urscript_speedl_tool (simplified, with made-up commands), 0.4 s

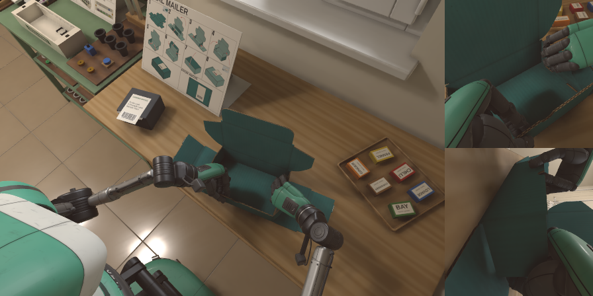R 108 846 342, 18 71 69, -90 -17 41, 0, tips 14 41 124, 21 53 125, 4 56 125, -13 59 122, -28 62 109. L -65 817 326, 32 89 -34, -64 -6 -77, 3, tips 16 -28 125, 20 -45 124, 5 -46 122, -12 -47 120, -28 -52 109. Base. Camera 870, -8 86 51, 100 9 0

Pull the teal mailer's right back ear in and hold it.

right: speedl(in_tool([0.000, 0.000, 0.000, 0.00, 0.00, 0.00]), a=5)
right: rq_move(255)
right: set_thumb([0.000, 0.000, 0.000])
right: set_index([0.000, 0.000, 0.000])
right: set_middle([0.000, 0.000, 0.000])
right: set_ring([0.000, 0.000, 0.000])
right: set_little([0.000, 0.000, 0.000])
left: speedl(in_tool([0.000, 0.000, 0.000, 0.00, 0.00, 0.00]), a=5)
left: rq_move(131)
left: set_thumb([-0.003, 0.051, -0.001])
left: set_index([0.000, -0.069, 0.003])
left: set_middle([0.000, -0.063, 0.007])
left: set_ring([-0.001, -0.062, 0.004])
left: set_little([-0.001, -0.062, 0.000])
set_base([0.000, 0.000, 0.000])
